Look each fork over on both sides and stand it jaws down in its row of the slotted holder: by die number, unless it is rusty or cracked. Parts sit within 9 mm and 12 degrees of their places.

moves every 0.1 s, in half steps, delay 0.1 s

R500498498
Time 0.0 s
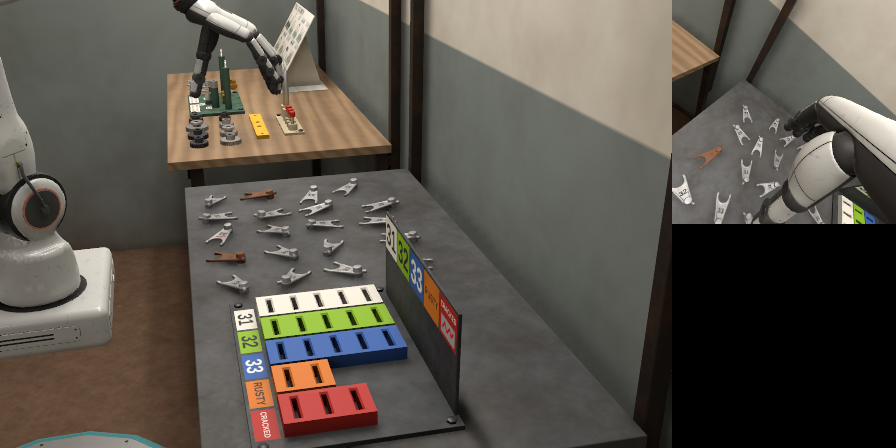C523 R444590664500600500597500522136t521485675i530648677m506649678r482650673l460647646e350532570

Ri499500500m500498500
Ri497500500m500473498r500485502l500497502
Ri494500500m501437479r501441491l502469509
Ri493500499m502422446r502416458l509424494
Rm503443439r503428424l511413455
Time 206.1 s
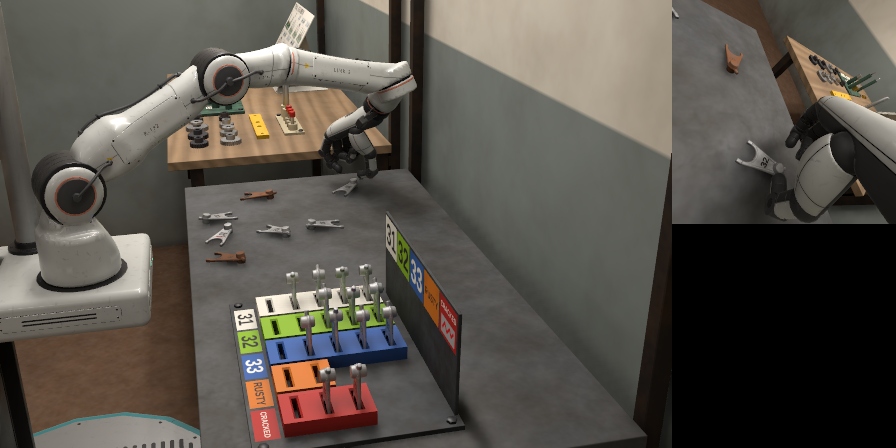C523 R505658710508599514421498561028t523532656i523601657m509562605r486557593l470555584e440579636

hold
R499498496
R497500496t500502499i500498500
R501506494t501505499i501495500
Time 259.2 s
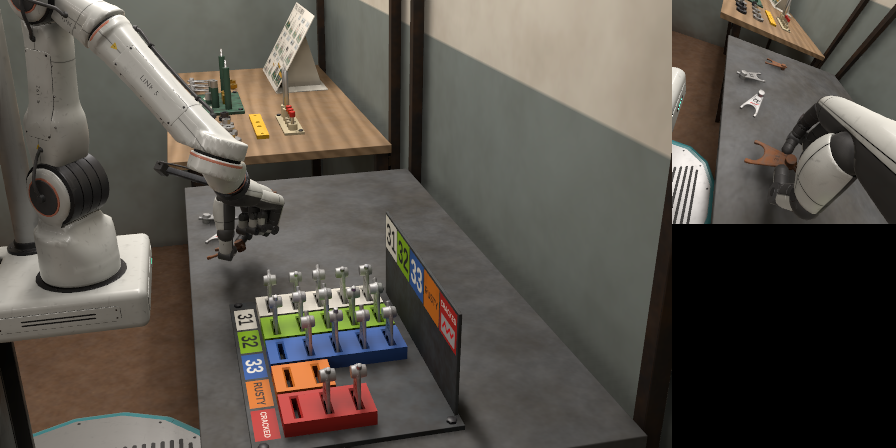C523 R448654595494599509533494594008t524544654i525584657m509563589r486560579l469560572e374531596

R511472412488498451500t501510496i502491496
R512474408489498453500t501511495i502489495
R515476403487496456500
R515480401487496458500t501512495i502488495
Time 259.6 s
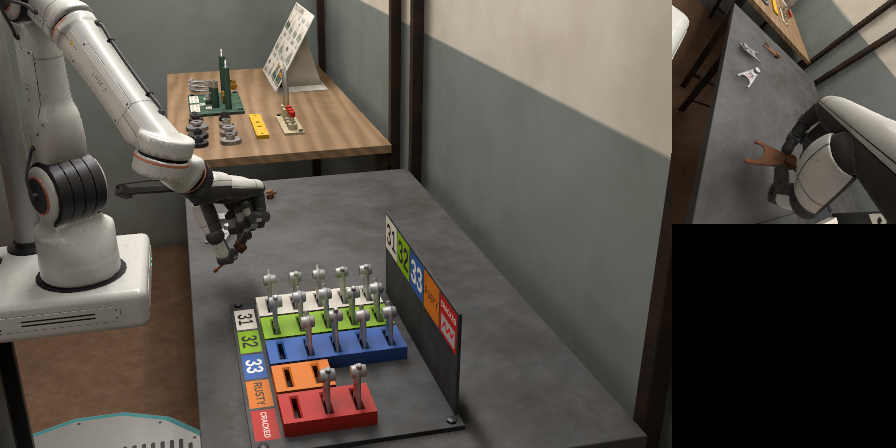C523 R452648576531595502528489595008t524544654i526584656m509564589r486561579l469560572e367532602

R516482399487498458500
R518482396489498455500
R520484394489498455500
R520486394487498456500
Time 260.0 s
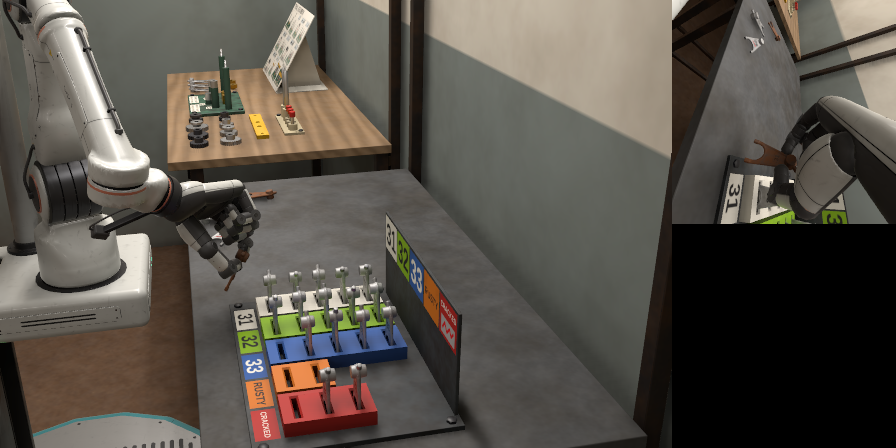C523 R457642554561579497522487597008t525544654i526584657m509564589r486561579l469560572e373531595

R520488394487498456500
R520488398489498455500
R522488398489498455500
R523490400489498453500
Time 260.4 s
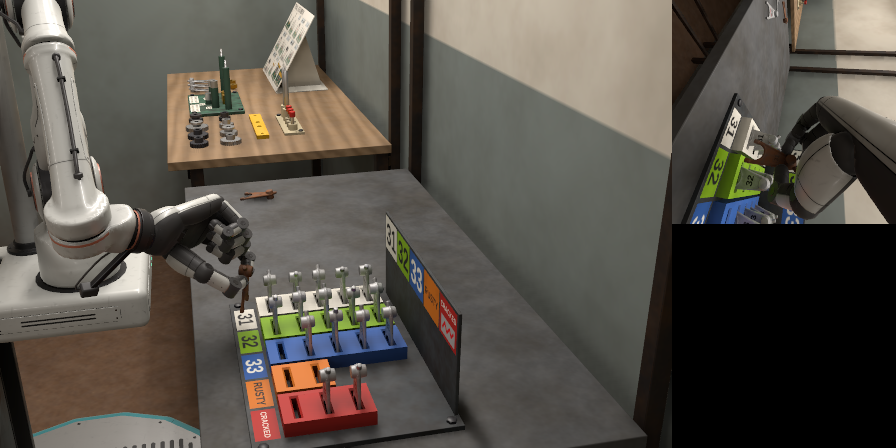C523 R463638531584554494515488598008t525544654i526584657m509564589r486561579l469560572e380535575

R523490402491500453500
R523486400492500459500
R522484406491500467500
R518486429494500479500
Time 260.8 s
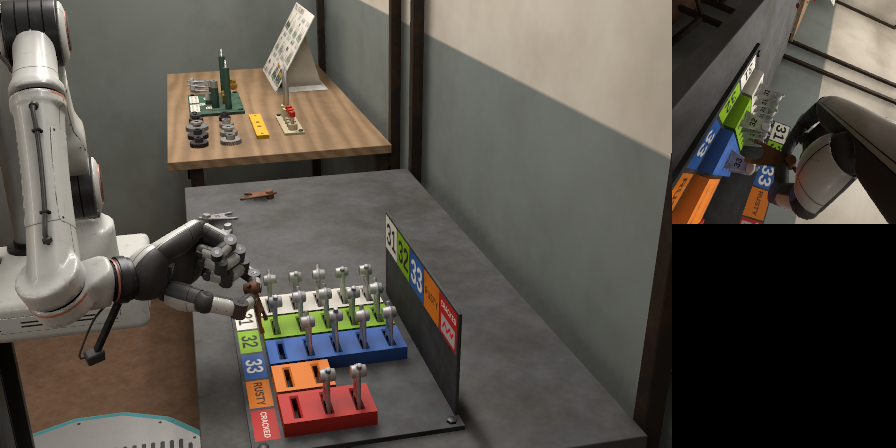C523 R468633509597523493510490599008t525544654i526584657m509564589r486561579l469560572e384545552

R512490457498502490500
R507492482
hold
hold
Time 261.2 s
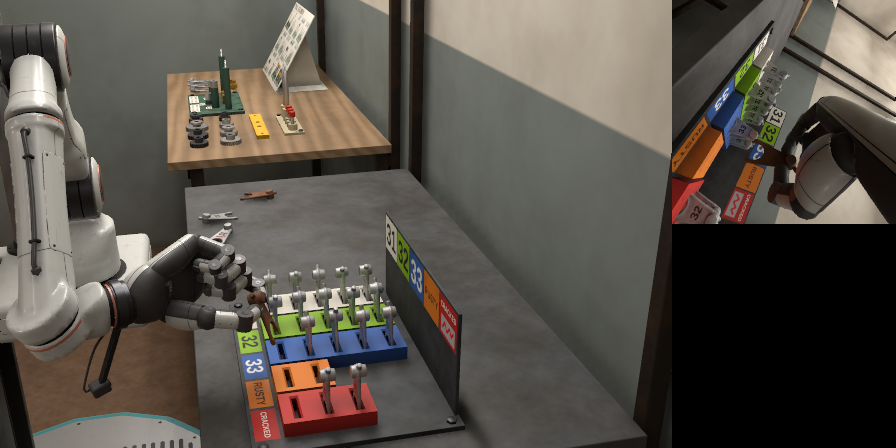C523 R471631498599513493508492599008t525544654i526584657m509564589r486561579l469560572e386551544

hold
R514502497499496504500
R531504492500492510500
R552502485500482522500
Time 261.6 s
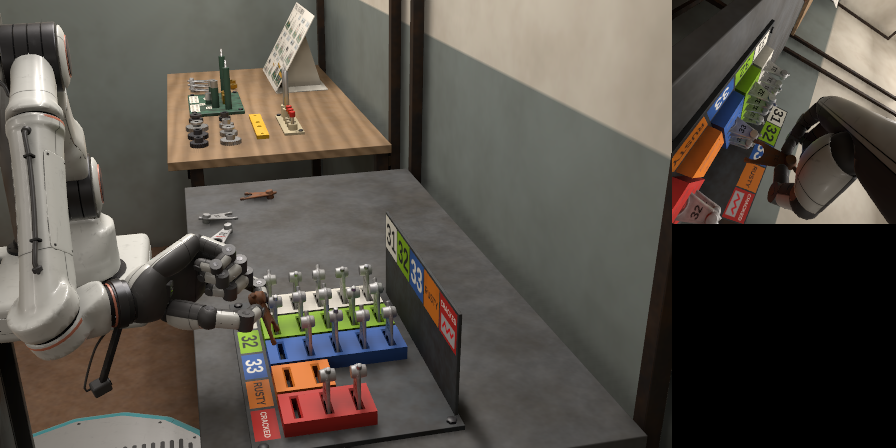C523 R472631498599515493508492599008t525544654i526584657m509564589r486561579l469560572e386551544

R568502482500474531500
R569510480501474535500
R560522484500476533500
R539528490500484520500
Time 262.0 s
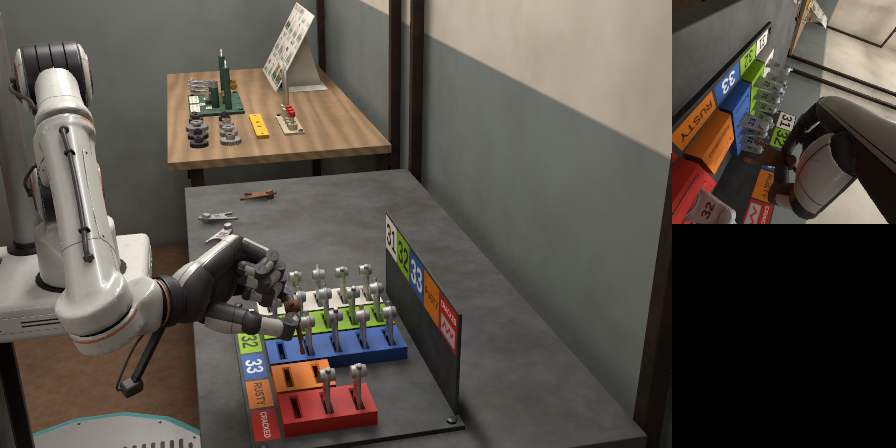C523 R485634494593535510492491599008t525544654i526584657m509564589r486561579l469560572e396559538

R520530496500492510500
R504518501
hold
hold
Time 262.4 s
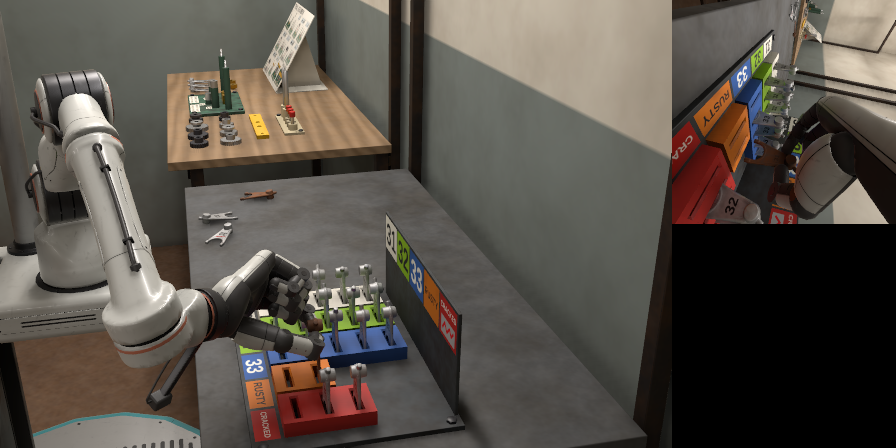C523 R490640493588545519484490598008t525544654i526584657m509564589r486561579l469560572e402567533

R498498500
R498500500
R498504500498500500500
R498506500
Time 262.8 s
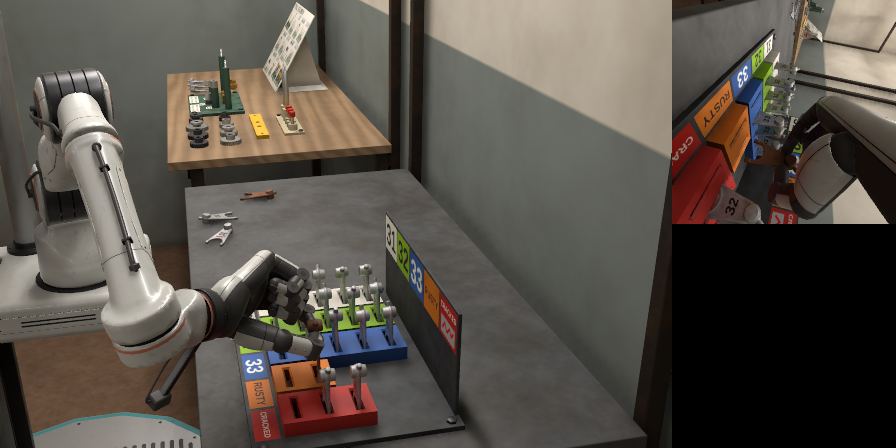C523 R490640493588544518485490598008t525544654i526584657m509564589r486561579l469560572e401566534

R498508502498500500500
R498510502
R500510502
R500508500
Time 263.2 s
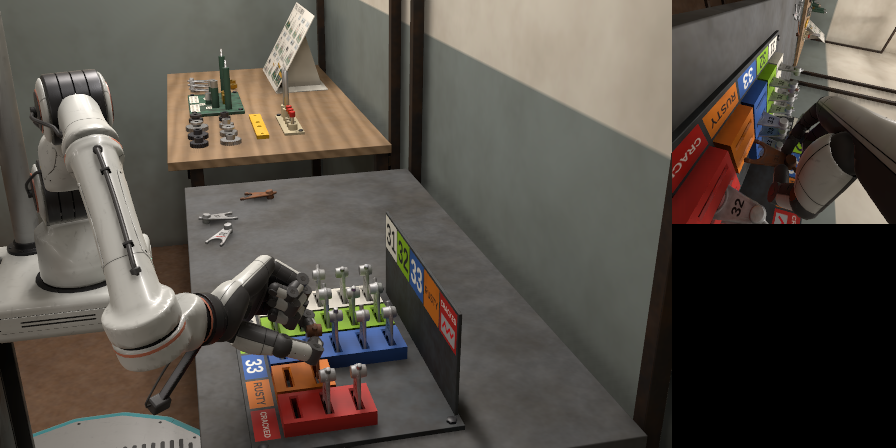C523 R490643493588545517485491598008t525544654i526584657m509564589r486561579l469560572e402567533

R498508500
R498510502
R498510502
R498510502t502513495i502489496
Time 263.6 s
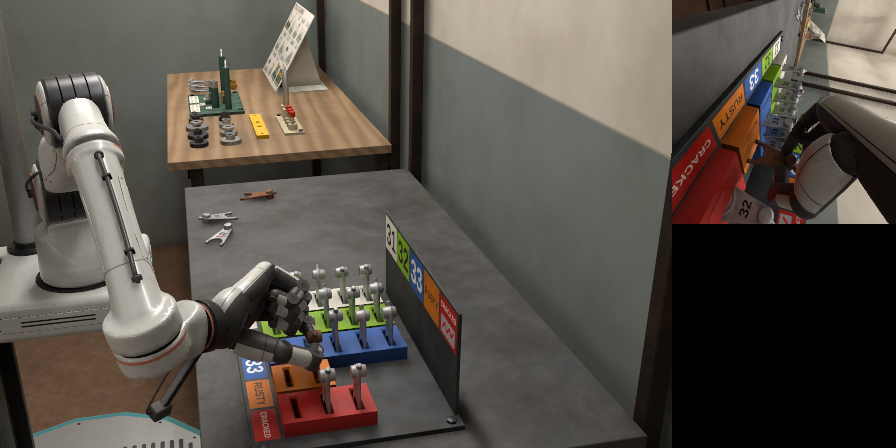C523 R490645493588545517485491598008t525544654i526584657m509564589r486561579l469560572e402568533

R498508502
R500510502
R500508500
R498508500
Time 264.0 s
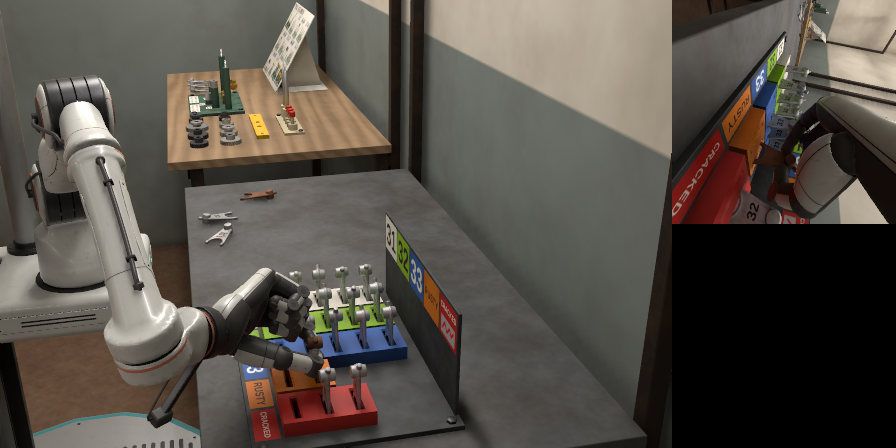C523 R490648493588545517485491598008t525545655i526584658m509564589r486561579l469560572e402569532

hold
R498500502
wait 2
R500500502t501507497i500494497
R500502502t500501500i500499500
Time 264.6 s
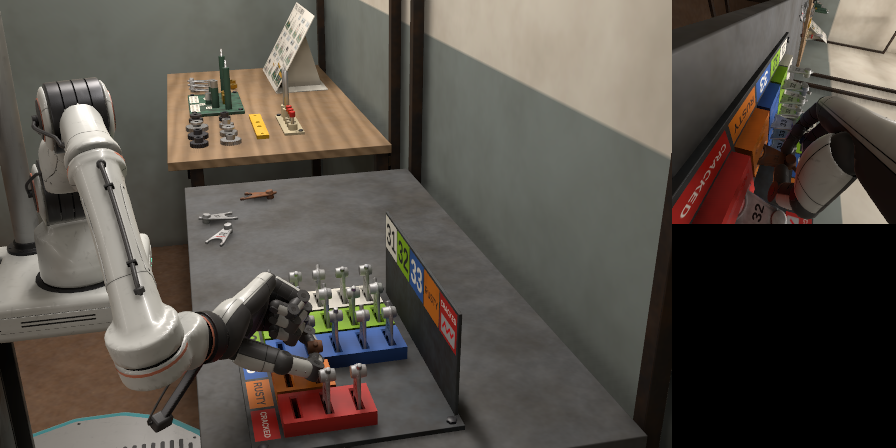C523 R490649493588545517485491598008t525545655i526584658m509564589r486561579l469560572e402569532

Rt500499500i500501500
Rt500498500i500501500
R498498500t500497500i500501500
Ri500502500
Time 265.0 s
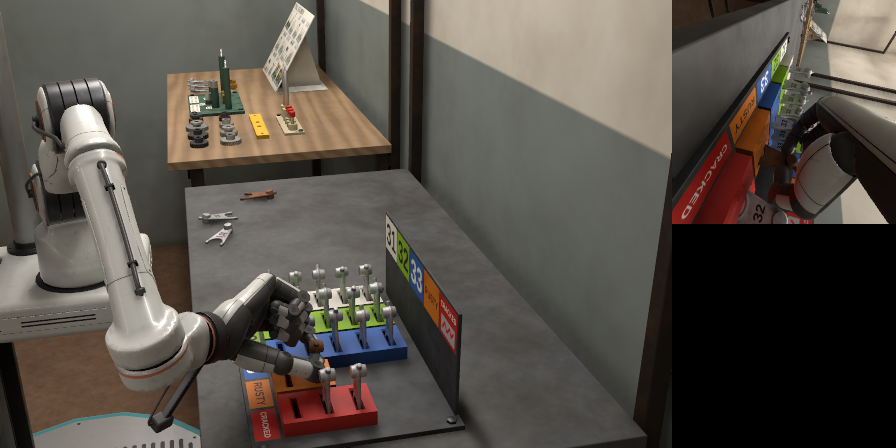C523 R490649493588545517485491598010t524543655i526586658m509564589r486561579l469560572e403569532

R500496502t500496500i499507499m500499505r500498503l500499502
R500496502t500498500i499507498m500498510r500497509l501497507
R494492501t501500500i499504499m500497511r500499507l501498505
R485484499t500501500i499500499m499499510r500499504l501497507
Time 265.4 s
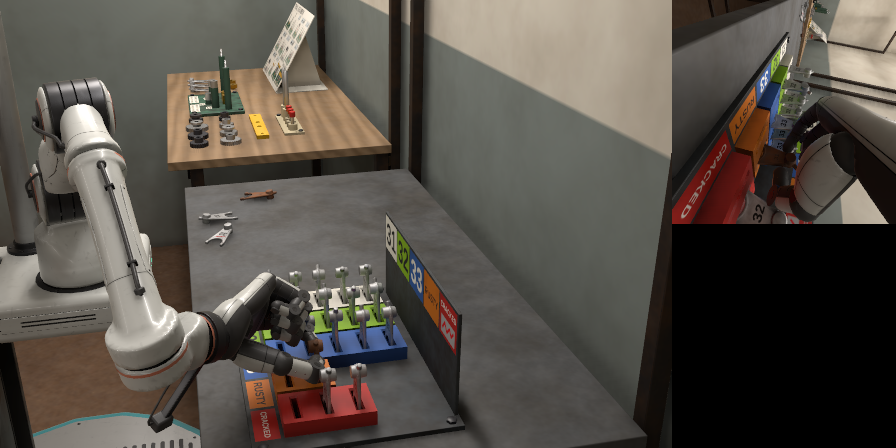C523 R490649493588545517485491598016t524540655i525592657m509563594r486559582l469559574e402569532

R477476498t500502500i500498500m499500506r500500503l500500504
R475474497m500501504l500500504
R477476496m500501502r500500503l500500502
R481480498r500500503l500500502
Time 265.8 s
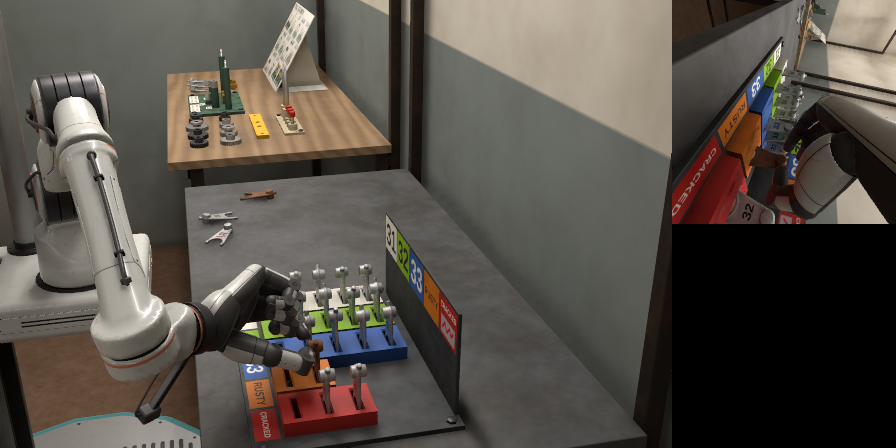C523 R486645492588545517485491599014t524541655i525592657m509561604r486558589l469557581e400567533

R490488500r500500503
Rr500500503l501499502
Rl501499501
R498498502r500499502l501499501
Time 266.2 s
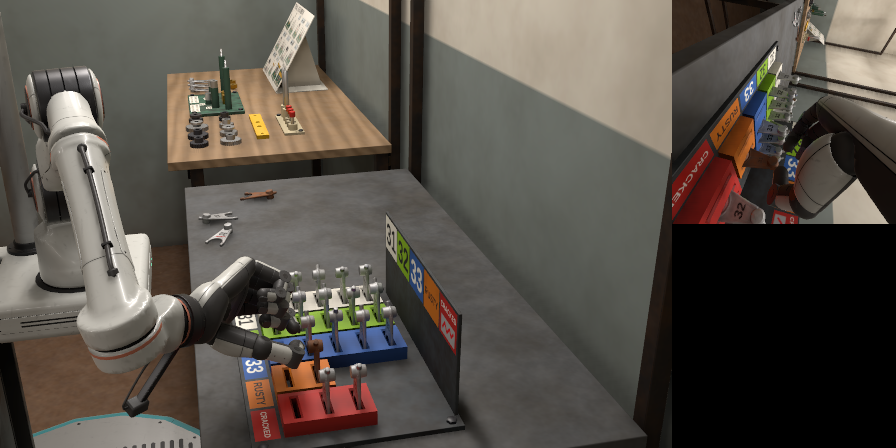C523 R483642491588545517485491598013t524542655i525592657m509562605r486558592l469556584e399565533

R498498502
hold
hold
hold
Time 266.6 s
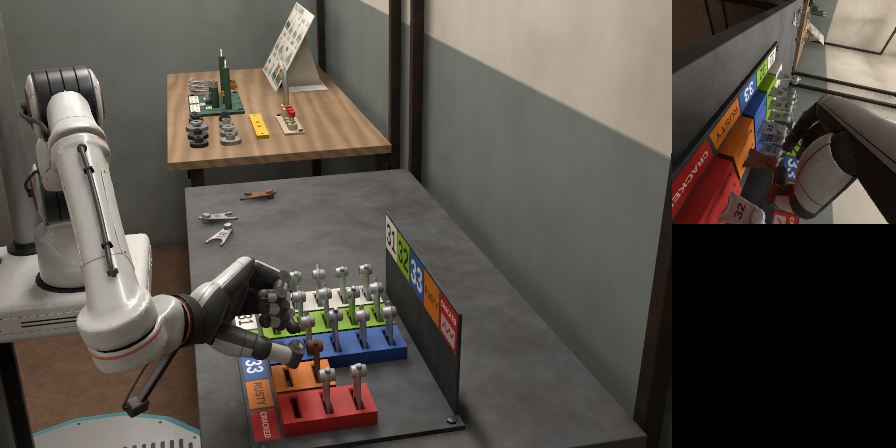C523 R483642492588545517485491598013t524542655i525592657m509562605r486557594l470555585e399565533

hold
R496488509503504504500t500497500i500503500
R494474520508510509500t499491500i499508500
R505462544514520518500t499490501i499509501
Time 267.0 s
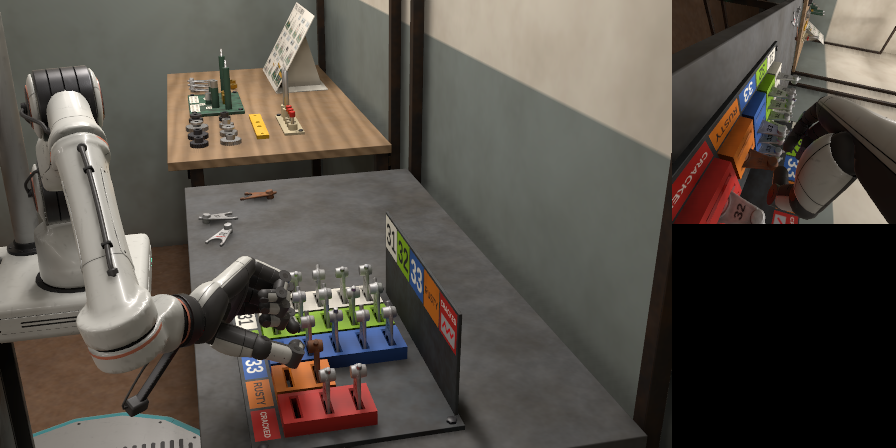C523 R483642492587545517486490599014t524541655i525592657m509562605r486557594l470555585e398564534

R522460571520528527500
R535464593522532530500i499503500
R537470603523534532500
R536478611520534531500
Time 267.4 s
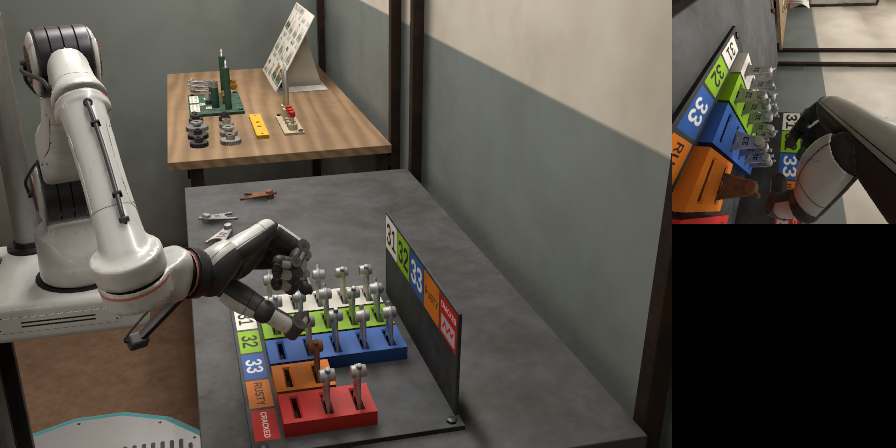C523 R487635505581559507509477597028t523532656i524601658m509562605r486557594l470555585e396550549

R535484615518534527500
R530490618515534525500
R525492624515534524500
R519496627512534520500
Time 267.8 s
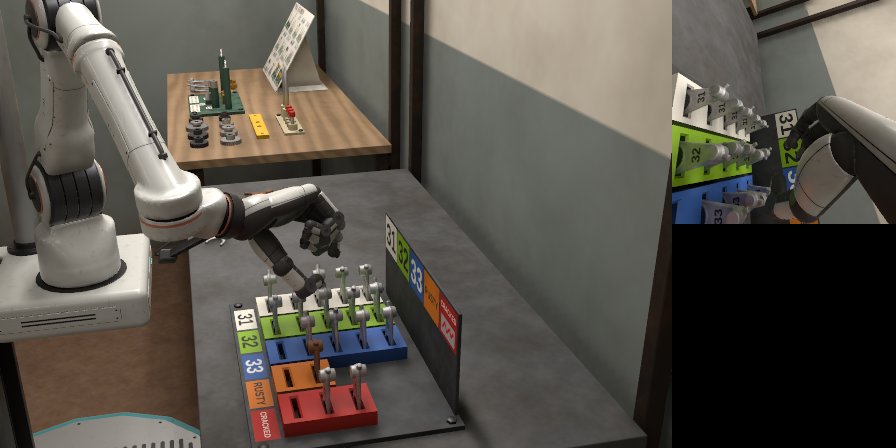C523 R494632529566575496540470586029t523531656i523602657m509562605r486557594l470555585e390537572

R513502626510534518500
R508506623510534518500
R505508619511534516500
R503512616511536512500
